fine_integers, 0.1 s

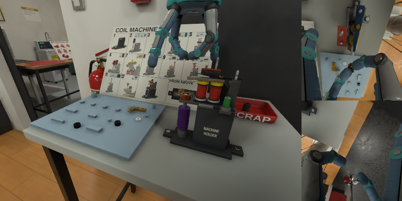R 403 -240 244, 0 -1 -100, -34 -94 1, 30, tips 0 -21 111, 94 0 111, 0 22 111, -93 0 111. L 435 70 182, -1 -1 -100, -62 -79 1, 6, tips 0 10 111, 77 0 121, 0 -10 111, -76 0 122. Base. Head 22 24. Camera 162 35 216, 85 34 -41, 37 -93 0
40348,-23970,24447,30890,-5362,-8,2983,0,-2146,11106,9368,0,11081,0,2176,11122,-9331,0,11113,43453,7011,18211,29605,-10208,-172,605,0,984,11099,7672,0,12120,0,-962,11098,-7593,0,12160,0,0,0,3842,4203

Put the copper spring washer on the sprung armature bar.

40349,-23979,24446,30896,-5365,-13,2977,0,-2171,11110,9678,0,10781,0,2186,11115,-9654,0,10800,43313,2393,19059,27182,-15533,-79,0,0,338,10632,7497,0,12197,0,82,10335,-7581,0,12162,13,-1,5,3840,4196
